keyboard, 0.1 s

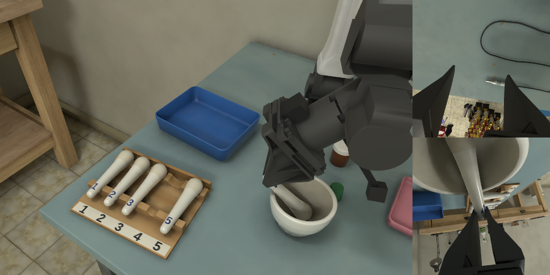R 103 384 335, -70 71 10, -16 -2 -99, 14. L 561 368 -21, 1 100 2, 84 0 -54, 75. Camera 1278, 1 67 74, 100 -2 0

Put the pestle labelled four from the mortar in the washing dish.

R> r2 w2 i1 x10
